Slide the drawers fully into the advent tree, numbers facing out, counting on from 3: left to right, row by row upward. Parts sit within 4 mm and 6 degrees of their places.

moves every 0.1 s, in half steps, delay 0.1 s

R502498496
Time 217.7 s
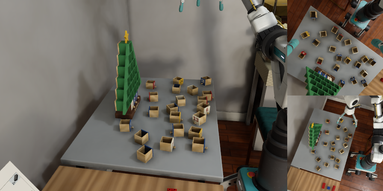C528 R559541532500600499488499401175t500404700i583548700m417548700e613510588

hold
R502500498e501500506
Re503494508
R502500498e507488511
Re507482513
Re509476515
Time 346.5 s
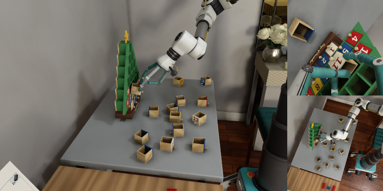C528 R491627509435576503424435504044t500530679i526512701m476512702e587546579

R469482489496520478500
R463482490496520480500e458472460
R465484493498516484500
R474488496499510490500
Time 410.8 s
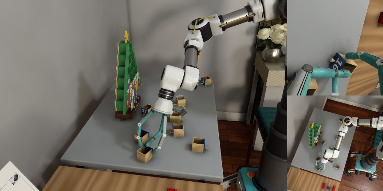C528 R497655435468587461445450433050t500530679i527516700m472517700e563569540

Ri491495499m508495500
Ri490495498m509495499
Ri491497498m509497499
hold
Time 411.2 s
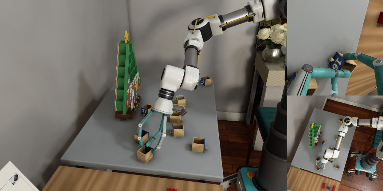C528 R497655435468586461445450433044t500530679i524512701m474513701e563568540

hold
R502480498
R502458500500502500500
R503436508502510500500
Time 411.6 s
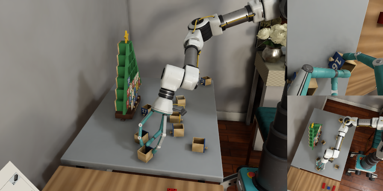C528 R497654435468587462445450433044t500530679i524512701m474513701e563568540

R506424521502518500500
R511412549504528500500e498458546
R517408580504538502500e505454571
R518406606504544502500e512454587
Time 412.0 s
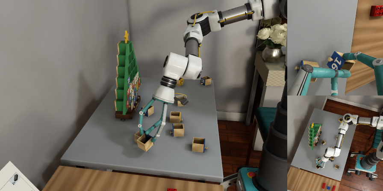C528 R498642440464587466438451439044t500530679i524512701m474513702e563563545

R521412620502546504500e519462592
R518418628501546506500e527468595
R518426630501546506500e533470596
R515430634499546508500e538476592
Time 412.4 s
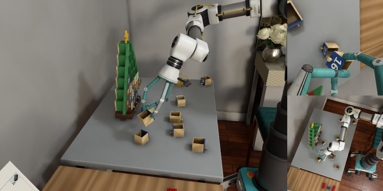C528 R500626464453586479424449459044t500530679i524512701m474513702e567555564

R513436634499546510500e542482588
R509442637497546512500e548488587
R503446639497546514500e552488585
R495452640497546514500e555490581
